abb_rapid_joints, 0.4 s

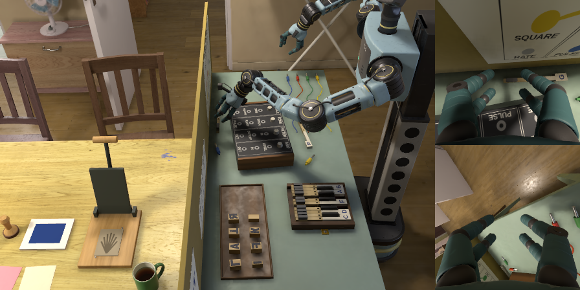R joints 65 104 -76 136 65 -62 -111, 400 -397 131, 44 -11 -89, -78 44 -44, 42, tips 19 -29 131, 19 29 131, -19 29 131, -19 -29 131. L joints 65 21 -67 73 37 -72 141, 674 106 102, 58 1 -81, 2 -100 0, 42, tips 19 29 131, 19 -29 131, -19 -29 131, -19 29 131. Torso joints 678. Base. Camera 464 1571 1264, 12 -73 -67, -99 -12 -4
T_ROB_R: MoveAbsJ [64.9,104.3,-75.6,136.2,64.5,-61.7,-111.5], vmax, fine, tool0;
T_ROB_R: g_MoveTo 41.6;
T_ROB_R: Set_thumb [18.5,-28.9,131.2];
T_ROB_R: Set_index [18.6,28.9,131.0];
T_ROB_R: Set_middle [-18.6,28.7,130.7];
T_ROB_R: Set_ring [-18.6,-28.6,131.0];
T_ROB_L: MoveAbsJ [65.2,20.7,-67.0,73.4,36.8,-71.6,140.8], vmax, fine, tool0;
T_ROB_L: g_MoveTo 41.8;
T_ROB_L: Set_thumb [19.0,29.0,131.4];
T_ROB_L: Set_index [18.6,-28.9,130.8];
T_ROB_L: Set_middle [-18.6,-29.1,131.1];
T_ROB_L: Set_ring [-18.6,28.9,131.0];
Set_torso [677.6];
Set_base [0.0,0.0,0.0];

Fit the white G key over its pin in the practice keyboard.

T_ROB_R: MoveAbsJ [64.8,104.3,-75.8,136.2,64.4,-61.6,-111.4], vmax, fine, tool0;
T_ROB_R: g_MoveTo 41.7;
T_ROB_R: Set_index [18.6,29.7,131.0];
T_ROB_R: Set_middle [-18.6,29.0,130.7];
T_ROB_R: Set_ring [-18.6,-29.0,131.1];
T_ROB_L: MoveAbsJ [63.9,15.8,-69.7,67.0,29.3,-67.1,147.3], vmax, fine, tool0;
T_ROB_L: g_MoveTo 41.7;
T_ROB_L: Set_thumb [18.9,29.0,130.8];
T_ROB_L: Set_index [18.6,-28.5,130.8];
T_ROB_L: Set_middle [-18.6,-28.6,130.8];
T_ROB_L: Set_ring [-18.6,28.5,130.4];
Set_base [0.1,0.2,0.0];
